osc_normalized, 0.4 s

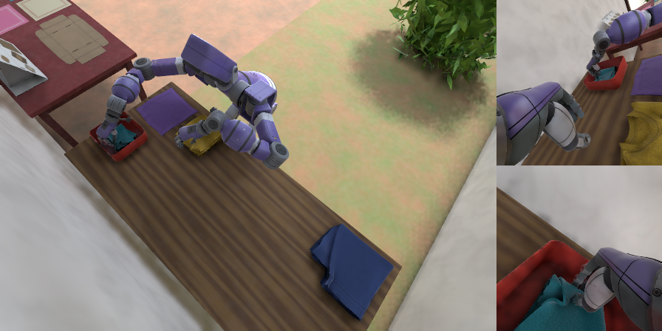R 690 -266 38, 10 0 -99, 99 0 10, 7, tips 10 34 124, 23 54 126, 3 59 127, -13 57 122. L 467 93 192, 15 -13 -98, -73 66 -20, 31, tips 15 -24 124, 21 -70 126, 4 -70 125, -12 -70 121. Base. Camera 774 669 1196, -37 -26 -89, -67 74 6

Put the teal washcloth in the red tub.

[-0.023, 0.003, 0.009, 0.000, 0.000, 0.000, 0.51, 0.007, -0.016, 0.000, -0.009, 0.021, -0.004, 0.005, 0.007, -0.006, 0.007, 0.018, 0.001, 0.000, 0.000, 0.000, 0.000, 0.000, 0.000, 0.35, 0.000, 0.000, 0.000, 0.000, 0.000, 0.000, 0.000, 0.000, 0.000, 0.000, 0.000, 0.000, 0.000, 0.000, 0.000]
